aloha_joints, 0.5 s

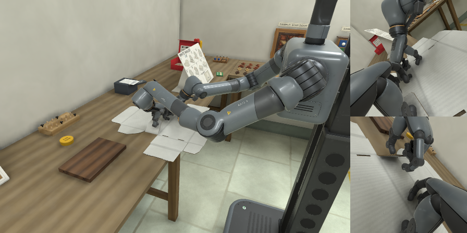R joints 30 34 -47 98 29 -59 28, 598 -76 782, 0 0 -100, 89 46 0, 26, tips 17 17 108, 27 75 109, 6 44 75, -13 40 67. L joints 46 23 -30 68 82 -75 -63, 625 37 821, 0 -17 -99, 1 99 -17, 30, tips 18 -14 108, 27 -78 109, 6 -44 75, -13 -40 67. Torso joints 623. Base. Camera 180 956 1395, 32 -82 -47, -93 -38 2
[0.804, 0.399, -0.525, 1.189, 1.440, -1.316, -1.096, 0.32, 0.018, -0.014, 0.108, 0.027, -0.078, 0.109, 0.006, -0.044, 0.075, -0.013, -0.040, 0.067, 0.525, 0.598, -0.814, 1.707, 0.511, -1.032, 0.485, 0.27, 0.017, 0.017, 0.108, 0.027, 0.075, 0.109, 0.006, 0.044, 0.075, -0.013, 0.040, 0.067, 0.623, 0.000, 0.000, 0.000]

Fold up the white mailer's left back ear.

[0.825, 0.378, -0.553, 1.157, 1.411, -1.304, -1.086, 0.33, 0.017, -0.013, 0.108, 0.027, -0.078, 0.109, 0.006, -0.044, 0.075, -0.013, -0.040, 0.067, 0.531, 0.586, -0.830, 1.669, 0.516, -1.029, 0.477, 0.38, 0.017, 0.014, 0.109, 0.028, 0.090, 0.113, 0.006, 0.044, 0.075, -0.013, 0.040, 0.067, 0.623, 0.000, 0.000, 0.000]
